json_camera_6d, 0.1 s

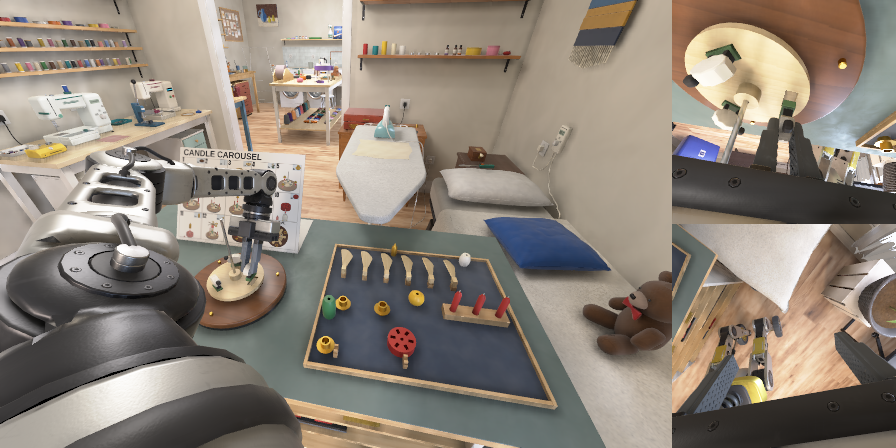R 405 160 -92, 0 83 56, 64 43 -63, 110. L -211 106 640, -15 99 4, 96 15 -22, 13. Base. Head 50 34. Camera 536, 0 -83 -56
{"right": {"position": [0.405, 0.160, -0.092], "rotation": [0.765, -0.359, 0.535, 0.644, 0.428, -0.634], "gripper": 0.110}, "left": {"position": [-0.211, 0.106, 0.640], "rotation": [0.224, -0.003, 0.975, 0.963, 0.154, -0.221], "gripper": 0.013}, "base": [0.000, 0.000, 0.000], "head": [0.871, 0.593]}

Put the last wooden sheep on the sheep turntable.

{"right": {"position": [0.405, 0.160, -0.092], "rotation": [0.765, -0.360, 0.534, 0.644, 0.427, -0.634], "gripper": 0.110}, "left": {"position": [-0.208, 0.108, 0.642], "rotation": [0.165, 0.049, 0.985, 0.958, 0.230, -0.172], "gripper": 0.000}, "base": [0.000, 0.000, 0.000], "head": [0.870, 0.593]}
